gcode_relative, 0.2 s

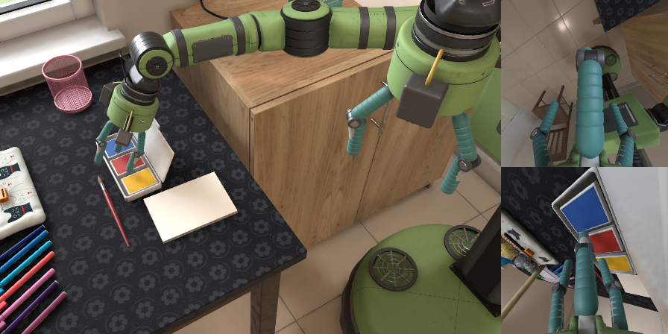R 692 -458 41, 47 1 -88, -88 -2 -47, 56. L 468 7 389, 0 0 -100, 0 -100 0, 102. Camera 790 227 792, -32 -55 -77, -86 50 0

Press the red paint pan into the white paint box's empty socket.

T1 G91 G1 X2.0 Y-1.1 Z-4.4 A0.1 B-0.3 C-0.3 S23.2
